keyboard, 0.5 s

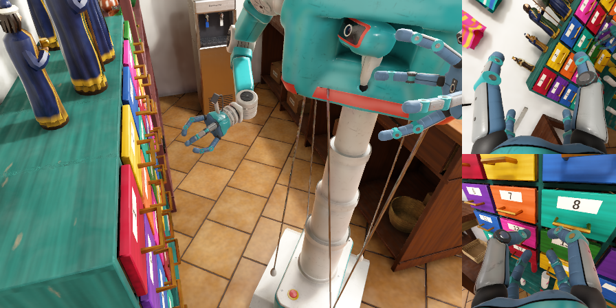R -128 536 694, -75 14 -65, -39 69 60, 39, tips 0 -26 123, 27 0 123, 0 26 123, -26 0 123. L 227 226 402, -99 7 14, 15 20 97, 126, tips 0 73 123, 73 0 123, 0 -73 123, -73 0 123. Camera 572, -2 65 76, 100 3 0

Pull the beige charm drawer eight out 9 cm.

R> a43 f6 w13 k1 e19 j1
